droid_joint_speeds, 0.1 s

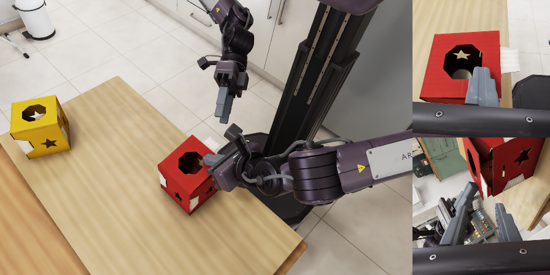R joints 25 48 -100 119 48 -26 135, 374 -18 945, 76 50 -41, -47 0 -88, 36. L joints 40 40 -59 84 -56 10 24, 472 41 916, -1 -77 -64, -100 1 0, 0. Torso joints 846. Base. Camera 763 289 1495, -45 -41 -79, -72 70 5

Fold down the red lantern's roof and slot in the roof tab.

[0.07, -0.14, 0.11, -0.19, -0.18, -0.07, 0.16, 0.67, -0.04, -0.06, -0.06, -0.14, 0.07, 0.02, -0.11, 1.00, -0.001, 0.000, 0.000, 0.00]
